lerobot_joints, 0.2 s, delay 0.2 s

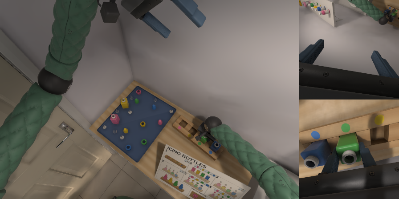R joints 87 62 -120 95 -96 57 -115, 725 -499 83, 0 0 -100, 48 88 0, 43. L joints 91 -6 -34 86 -94 97 -115, 659 -281 913, 0 -75 -67, 42 61 -68, 110. Torso joints 919. Base. Camera 335 -315 1169, 46 17 -87, 25 -97 -6
{"right_j1.pos": 86.9, "right_j2.pos": 61.9, "right_j3.pos": -120.3, "right_j4.pos": 95.4, "right_j5.pos": -96.0, "right_j6.pos": 57.2, "right_j7.pos": -115.3, "right_grip.pos": 39, "left_j1.pos": 91.1, "left_j2.pos": -5.6, "left_j3.pos": -34.5, "left_j4.pos": 86.4, "left_j5.pos": -94.5, "left_j6.pos": 96.8, "left_j7.pos": -114.8, "left_grip.pos": 100, "t1.pos": 918.8, "forward.pos": 0.0, "left.pos": 0.0, "turn_left.pos": 0.0}

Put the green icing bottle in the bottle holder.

{"right_j1.pos": 86.2, "right_j2.pos": 61.8, "right_j3.pos": -120.3, "right_j4.pos": 95.3, "right_j5.pos": -96.7, "right_j6.pos": 56.3, "right_j7.pos": -114.9, "right_grip.pos": 57, "left_j1.pos": 91.1, "left_j2.pos": -5.6, "left_j3.pos": -34.5, "left_j4.pos": 86.4, "left_j5.pos": -94.5, "left_j6.pos": 96.8, "left_j7.pos": -114.8, "left_grip.pos": 100, "t1.pos": 918.9, "forward.pos": 0.0, "left.pos": 0.0, "turn_left.pos": 0.0}
